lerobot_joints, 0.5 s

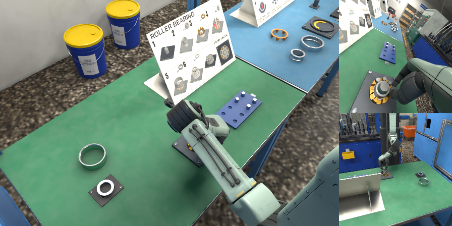R joints 5 -5 107 -37 -101 92, 433 -151 61, 8 1 -100, -22 -98 -2, 2, tips 20 41 149, 21 70 150, 9 54 75, -13 52 67. Torso joints 750. Camera 108 288 818, 50 -43 -76, -64 -77 1
{"j1.pos": 4.7, "j2.pos": -5.0, "j3.pos": 107.4, "j4.pos": -36.6, "j5.pos": -101.2, "j6.pos": 91.7, "grip.pos": 1, "thumb_x.pos": 19.5, "thumb_y.pos": 41.5, "thumb_z.pos": 148.6, "index_x.pos": 21.3, "index_y.pos": 70.4, "index_z.pos": 150.3, "middle_x.pos": 8.6, "middle_y.pos": 53.8, "middle_z.pos": 75.4, "ring_x.pos": -13.4, "ring_y.pos": 52.1, "ring_z.pos": 67.5, "t1.pos": 750.1}

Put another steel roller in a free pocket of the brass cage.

{"j1.pos": 4.7, "j2.pos": -5.2, "j3.pos": 106.2, "j4.pos": -36.4, "j5.pos": -100.0, "j6.pos": 92.5, "grip.pos": 0, "thumb_x.pos": 22.2, "thumb_y.pos": 51.5, "thumb_z.pos": 146.2, "index_x.pos": 23.2, "index_y.pos": 60.4, "index_z.pos": 147.2, "middle_x.pos": 8.6, "middle_y.pos": 53.7, "middle_z.pos": 75.9, "ring_x.pos": -13.4, "ring_y.pos": 51.3, "ring_z.pos": 67.8, "t1.pos": 750.1}
